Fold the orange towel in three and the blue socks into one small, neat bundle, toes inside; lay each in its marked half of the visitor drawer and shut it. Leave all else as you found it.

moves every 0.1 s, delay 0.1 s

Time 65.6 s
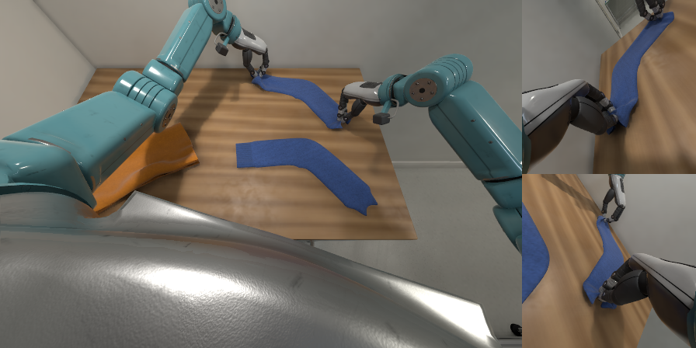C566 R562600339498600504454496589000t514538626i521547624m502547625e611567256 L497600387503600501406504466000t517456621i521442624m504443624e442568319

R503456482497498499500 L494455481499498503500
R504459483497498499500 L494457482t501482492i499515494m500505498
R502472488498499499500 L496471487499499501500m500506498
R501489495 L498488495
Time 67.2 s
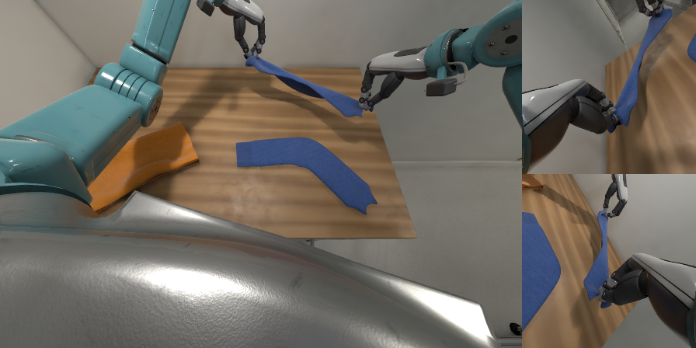C566 R563579330500600499451501587000t514538626i521547624m502547625e615558256 L494579378500600500407500463000t517456622i522442624m504443624e437565320

B457487500
B456486500
B464488500
B477493501
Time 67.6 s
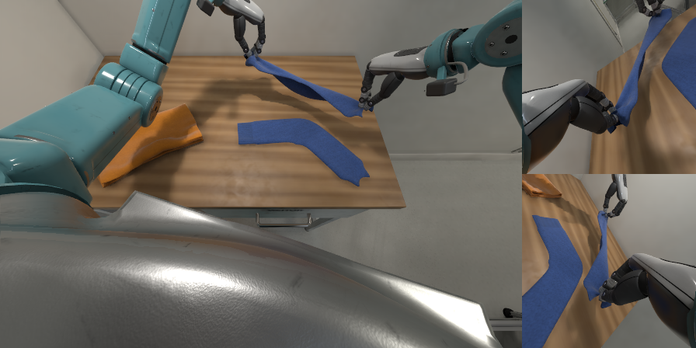C566 R563578330500600500451500587000t514538626i521547624m502547625e615558259 L494578378500600500407500463000t517456622i522442624m504443624e437565323

hold
L499502503499500500500
hold
hold
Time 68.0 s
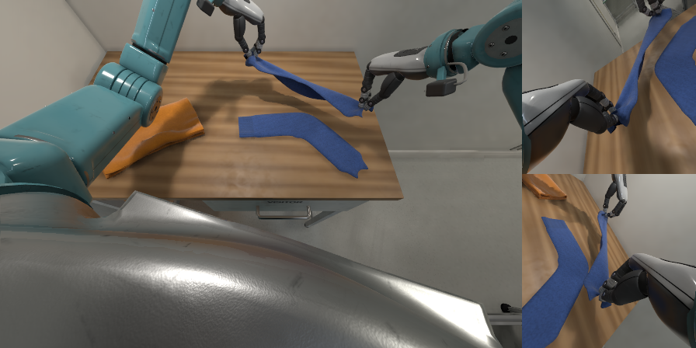C566 R563579330500600500451500587000t514538626i521547624m502547625e615558256 L494579378500600499407500463000t517456622i522442624m504443624e437565320

hold
hold
hold
hold
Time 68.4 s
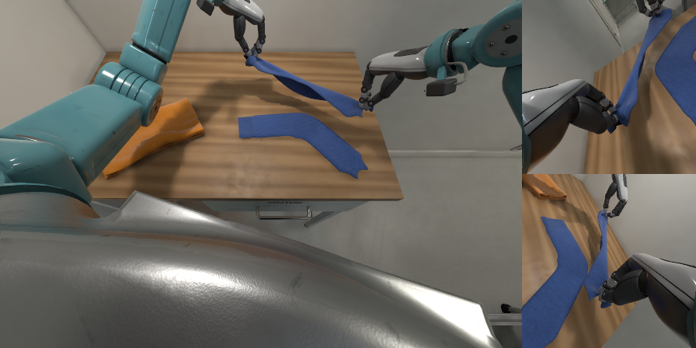C566 R563579330500600500451500587000t514538626i521547624m502547625e615558256 L494578378500600499407500463000t517456622i522442624m504443624e437564320

hold
hold
R507495498500494500500 L508495481500495500500
R514491495500489500500 L516491461500489500500
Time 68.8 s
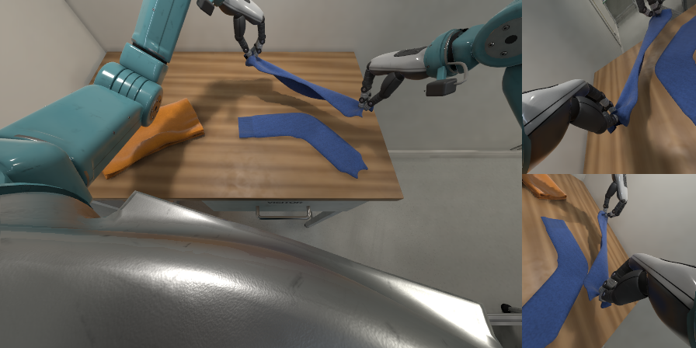C566 R563579330500600499450500587000t514538626i521547624m502547625e615558256 L494578377500600499407500463000t517456622i522442624m504443624e437564320

R516494489501487500500 L517495451501487500500
R511503484500488500500 L513504451500488500500
R503518478500492500500 L504518455500493500500
R496530473 L496529461
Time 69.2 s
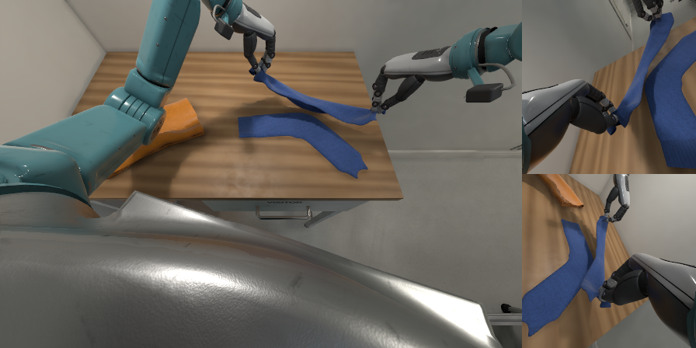C566 R569578325500600500436500577000t514538626i521547624m502547625e619557252 L500578357500600501415500447000t517456622i522442624m504443624e435574315

R492535471 L492535467499500500500
R491534473 L491534472
R492530478 L492530478
R493526482 L494526482
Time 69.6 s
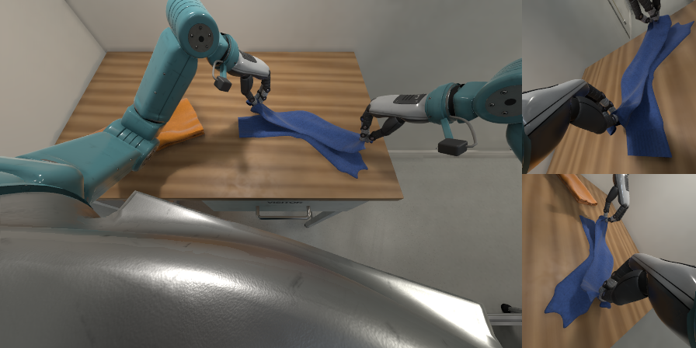C566 R566592314500600501435500576000t514538626i521547624m502547625e622563241 L497592344500600501416500446000t517456622i522442624m504443624e427585305

R494523484 L495524484
R495522486499500500500 L495522486
R497514491 L497514491
hold
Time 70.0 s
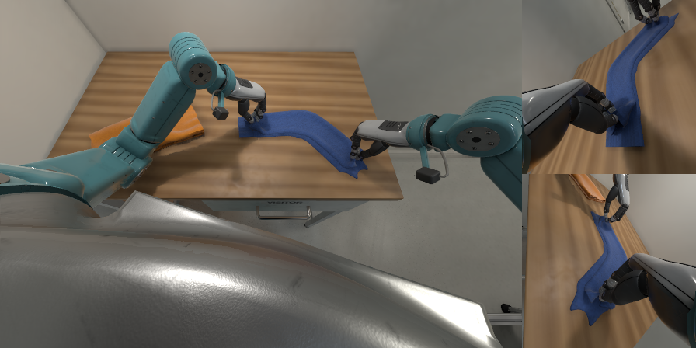C566 R563602307500600500435500576000t514538626i521547624m502547625e622566234 L495601337500600500415500447000t517456622i522442624m504444624e421590297

hold
hold
hold
R492481509502498502500
R484463519504495503500
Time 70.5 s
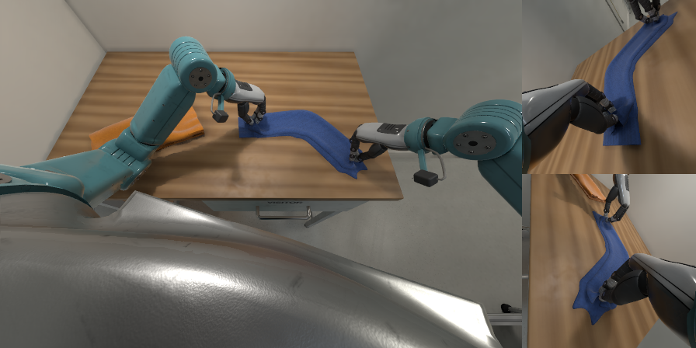C566 R563601307500600500435500576000t514538626i521547624m502547625e622567233 L494602337500600500415500447000t517456622i522442624m504444624e420591296

R476458527502493501500
R471463530498492498500
R466471532496490496500
R462480533495489494500
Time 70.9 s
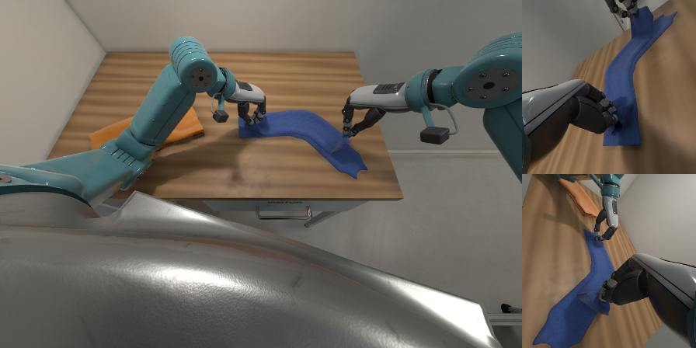C566 R552585319500600500427499568000t514539626i521546624m502547625e617564250 L495602337499600500415500447000t517456622i522442624m504444624e420591296

R458496533494489492500
R457511531494490491500
R461522527495490492500 L500500500500500499500
R467527522496491493500
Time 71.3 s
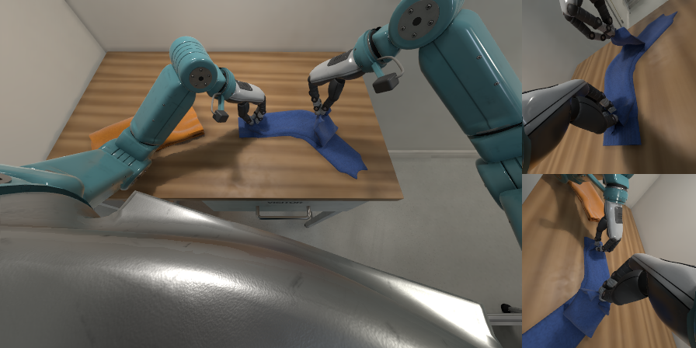C566 R536585332511599492418514555000t514539625i521546624m502547625e599558273 L495602337500600500415500447000t517456622i522442624m504444624e420591296

R475528516498494494500
R481527511499496496500
R485527508499497498500
R488525506499497498500
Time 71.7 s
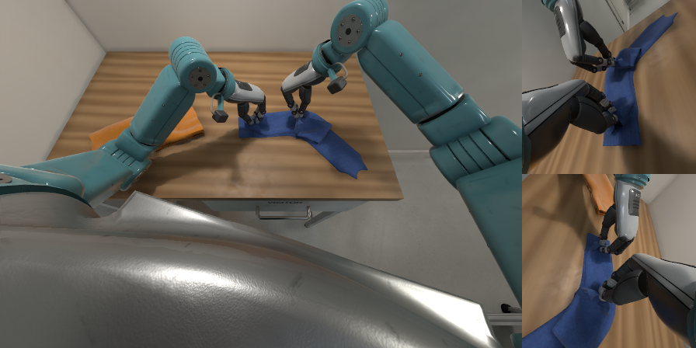C566 R526596338520597489415523547000t514539625i521546624m502547625e584558281 L495602337500600500415500447000t517456622i522442624m504444624e420591296

R493516504
hold
hold
hold
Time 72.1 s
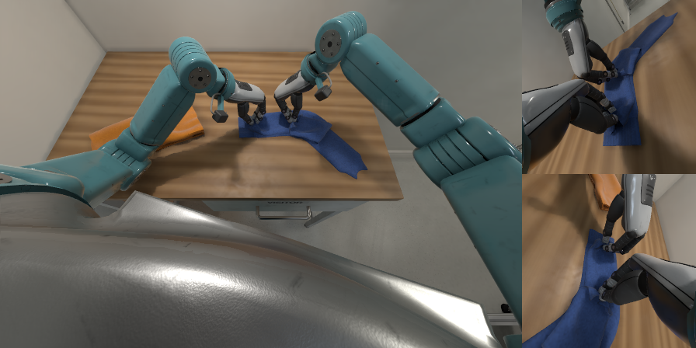C566 R523602340522597488414524545000t514539625i521546624m502547625e579560282 L495602337500600500415500447000t517456622i522442624m504444624e420591296

Rt504527489i498487494m502494496 Lt501485493i498513495m501504498
Rt503511495i499503500m502504499 Lt500498499i499504499m500497500
Rt502492499i500516502m500517501 Lt499514502i500493501m500490501
Rt502485499i501521501m501522501 Lt499519502i500489500m500488501
Rt501482500i500520500m501518500 Lt499520502i500488501m500490501
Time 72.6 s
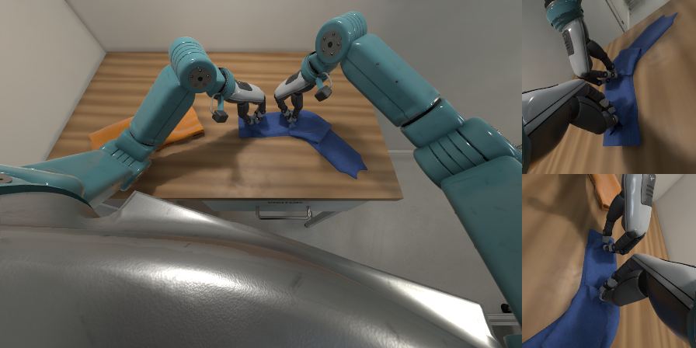C566 R523602340521597489414524545000t514540624i521552626m503553625e579560282 L495602337500600500415500447003t516459622i521441625m504440624e420591296

Rt500489500i500512499m501508499 Lt499510501i500494501
Rt500497500i500504499
hold
Lt500499500
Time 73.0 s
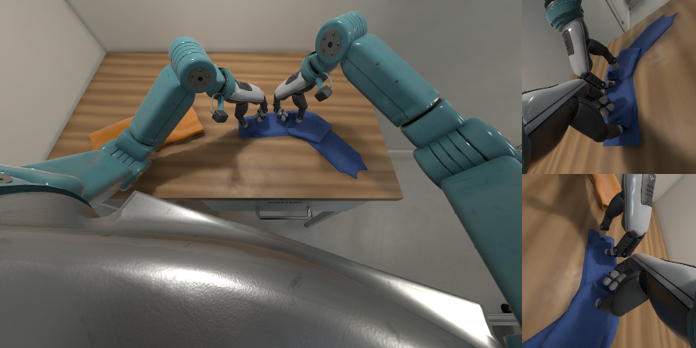C566 R523602340521597489414524545030t515524624i521570625m504570625e579560282 L495602337500600500415500447031t515476625i521430626m504430625e420591296

hold
R504490496t500494500i500505500m500506500 L497490502t500504500i500496499m500496500
R512473490t500491500i500509500m500509500e518488498 L492471507i500495499
R522467482501503501500 L486465512502496500500m500496500
R532478474503507503500 L480474517504490499500i500498500
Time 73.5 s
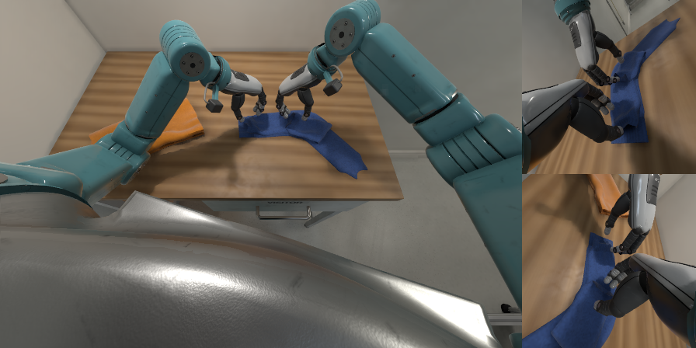C566 R527594337521597489414524546043t515518624i521576625m504576625e583558282 L492594339501600501416501446038t515479625i521427625m504427625e420589298

R538490468504510505500 L476486520506486498500
R541496466504511506500 L475491521507484498500e488501493
R542498466504511506500 L475493521507484499500
R542499466503511506500 L474494521507484499500
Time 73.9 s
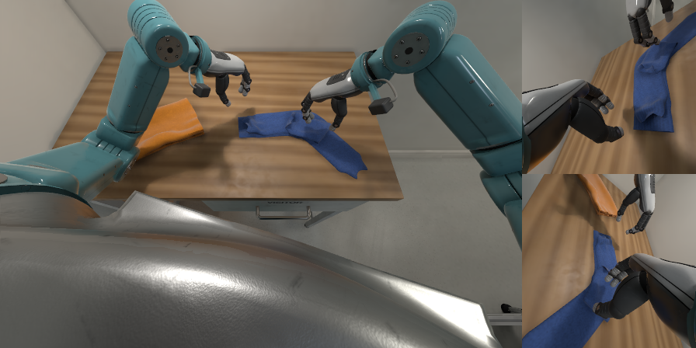C566 R542590324513599493420514559048t515516624i521578625m504578625e602560269 L483588348502600509429508431040t515480624i521425625m504425625e416586299

R542500466503511506500 L474494521507484498500
R541500466504511506500 L474494521507484498500
R538502468504510505500 L477498520507485499500
R533507473503508504500 L480504517506487499500
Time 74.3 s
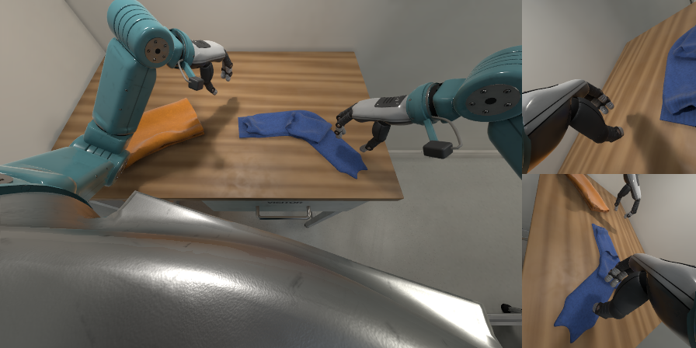C566 R559590309503600499430503571048t515516624i521578625m504578625e619563247 L472585357501598520447517417040t515480624i521426625m504425625e411586296

R523509481501506503500 L486506512504491499500
L493504505502496500500
hold
R500500501
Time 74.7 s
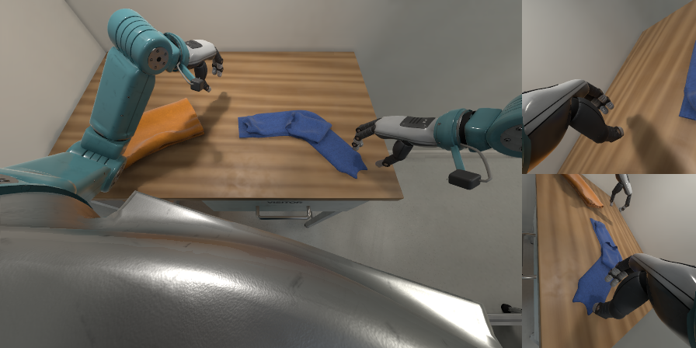C566 R566592303500600501435499576048t515516624i521578625m504578625e626561230 L467587362500597524456522413040t515480624i521426625m504425625e409587293

hold
R500502500 L501500500
R500511499501500501500
R499520497502500502500
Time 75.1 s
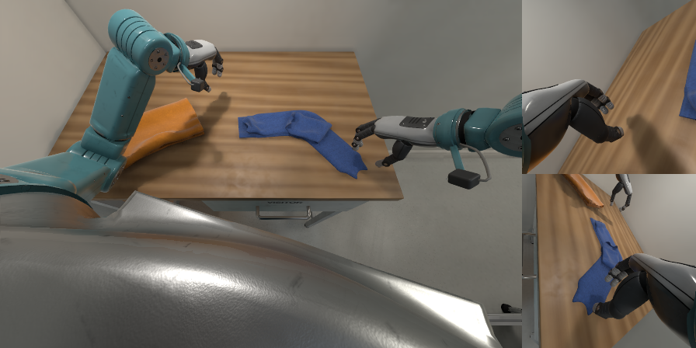C566 R567592303500600500435500576048t515516624i521578625m504578625e626561230 L467587362500597525456522413040t515480624i521426625m504425625e409587293

R499524496502500502500
R499523497502500502500
R500518498502500501500
R500511499
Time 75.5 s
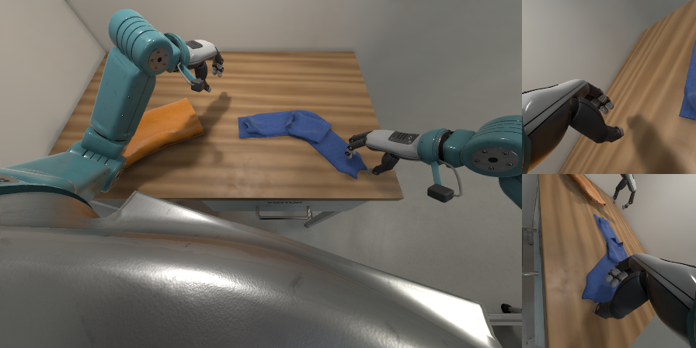C566 R566601302497600503435496576048t515516624i521579625m504578625e626563225 L467587362500597524456522413040t515480624i521426625m504425625e409587293

R500507500
R500507500
hold
R500502500
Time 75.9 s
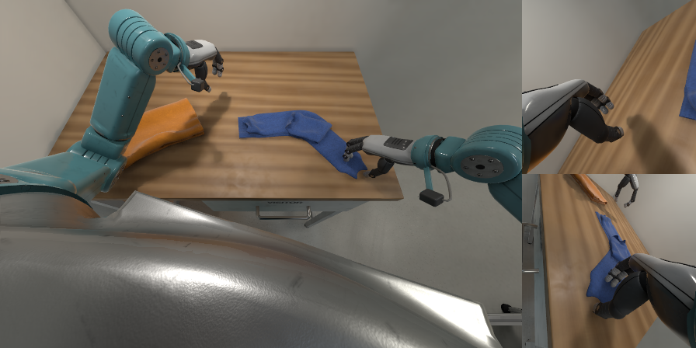C566 R566605302497600504435495576048t515516624i521579625m504578625e626565224 L467587362500597525456522413040t515480624i521426625m504425625e409587293

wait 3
R500503500
Rt500504500i500496500m500496500
Rt500508500m500498500
Rt501517498i500491499m500496499
Rt502527494i500486497m500493498
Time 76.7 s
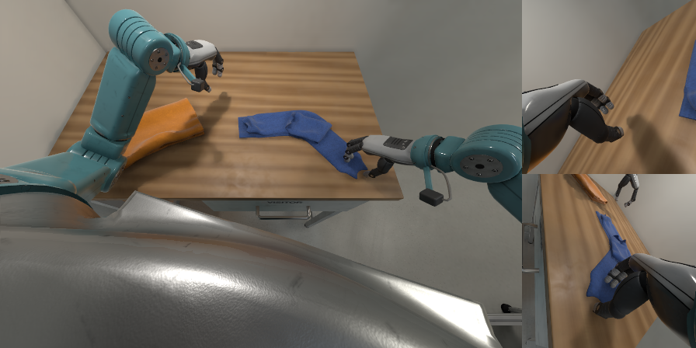C566 R566605302497600504435496576044t515517624i521575625m504576625e625565224 L467587362500597525456522413040t515480624i521426625m504425625e409588293

Rt502526493i499486497m500492498
Rt499489502i500505502m500501501
R500501500t498484505i500506503m500500502
R499502501t499493503i500503501
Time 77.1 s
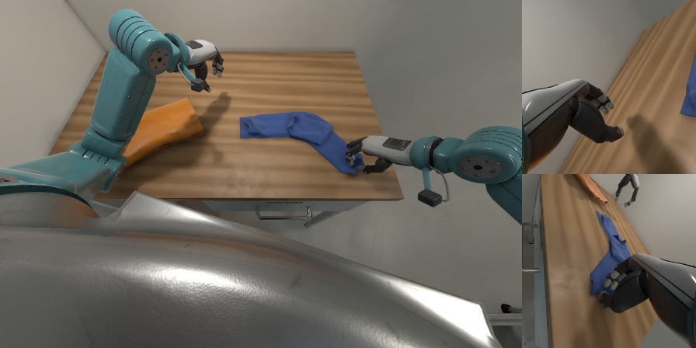C566 R566606302497600504435495576021t516532622i521566624m504571624e625565224 L467587362500597524456522413040t515480624i521426625m504425625e409588293

R498504502t501510498i500493498m500496499
R498505503t502521494i500486496m501493498
R497504504t501519495i500490498
R497502503t501516494i500490498m500494499
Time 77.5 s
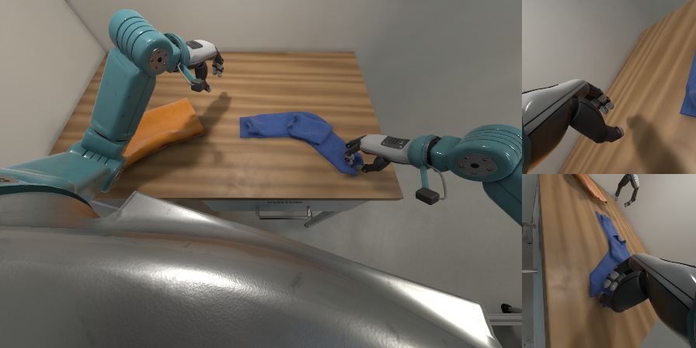C566 R565606303497600504435495576013t516537622i521562623m504568624e625566225 L467587362500597525456522413040t515480624i521426625m504425625e409587293

R498502502t501510496i500492498m500495499
R498502502t501511496i500492498
R497503502t501512495i499491497m500496499
R497503503t501513495i499490497m500497500
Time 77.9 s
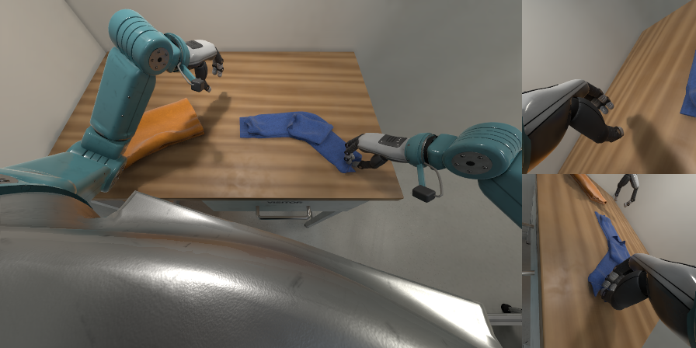C566 R564606304497600504435495576000t517544620i521558623m504561622e624566226 L467587362500597525456522413040t515480624i521426625m504425625e409587293

R498503503i499489496m500497500
R498504503
Rt501514494i500488496m500497499
hold
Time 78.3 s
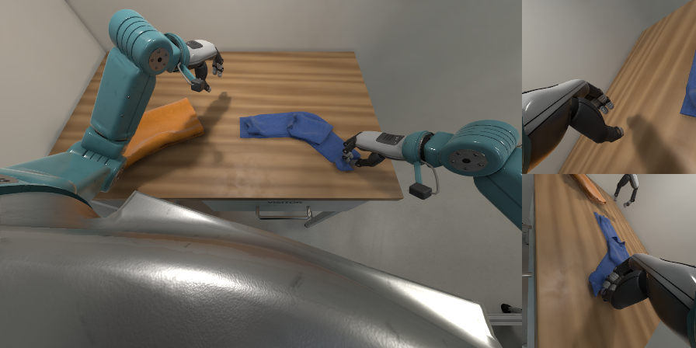C566 R563606305497600505435494576000t516545621i521558623m504559623e624567228 L467587362500597525456522413040t515480624i521426625m504425625e409588293

R499503500
Rt501515494i499488496m500497500
hold
Rt501516493i499487495
R500504500i499486495m500497499
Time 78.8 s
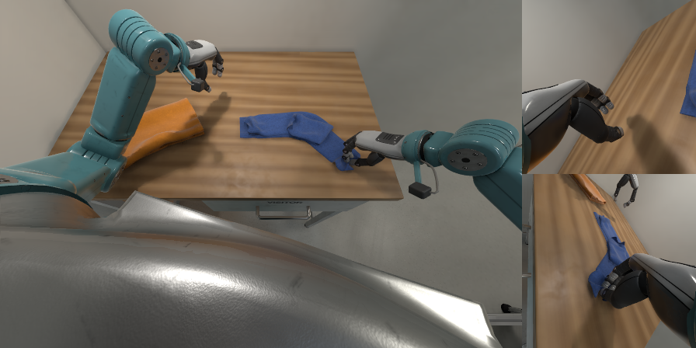C566 R563606305497600505435494576000t517544621i521557624m504557623e623567228 L467587362500597525456522413040t515480624i521426625m504425625e409588293

hold
Rt501517493
Rm500497499
R500500501500500500500
R497492504499499500500t501518492i499485494m500496499
R493481508499497500500
R490471511499497499500
R491467512499497499500i498484494
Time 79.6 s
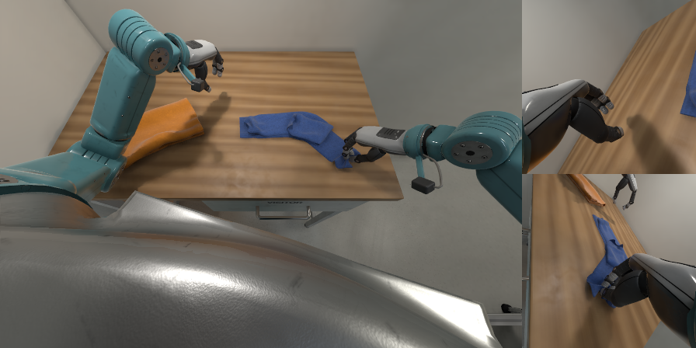C566 R562603306496600504434495575000t516545622i522558625m504555623e623567231 L467587362500597524456522413040t515480624i521426625m504425625e409587293

R494476509
R497490504
R499498500t502518491i498483493m501496498
hold
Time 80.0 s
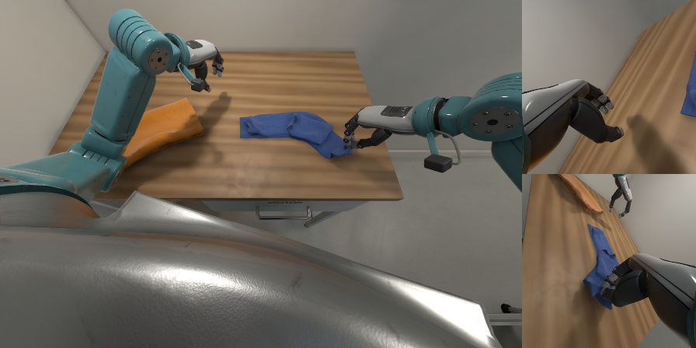C566 R559592310497600503432496573000t516545622i521558625m504555623e621565239 L467587362500597525456522413040t515480624i521426625m504425625e409587293

hold
hold
hold
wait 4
R489489512499496499500
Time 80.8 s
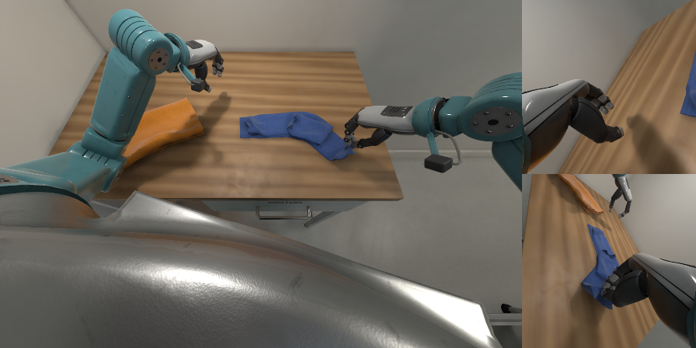C566 R559592310497600503432496573000t515545622i519558625m504555623e622565239 L467587362500597524456522413040t515480624i521426625m504425625e409587293

R477478524497493497500
R470476531496492495500
R469482531496491494500
R467494530495490493500
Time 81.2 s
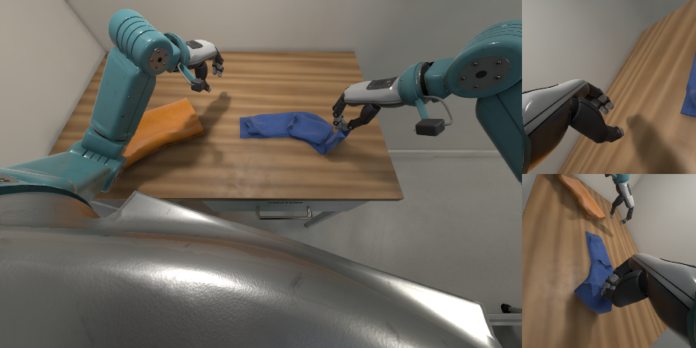C566 R552586318501600499426501568000t515545622i519558625m504555623e615563254 L467587362500597524456522413040t515480624i521426625m504425625e409587293

R465506529494490492500
R467517526495491492500
R470522522496492492500
R477523516497494494500
